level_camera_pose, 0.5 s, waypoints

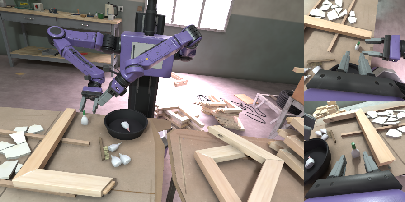R -263 488 776, -2 53 -85, -100 0 2, 52. L -181 400 725, -64 76 -9, -10 3 99, 29. Camera 545, 5 46 89, 99 -11 0
R434622444498553415400500502052 L455600431436576491490503599029

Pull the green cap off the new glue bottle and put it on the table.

R434623444498550413400500503052 L443606434439579490484500599029
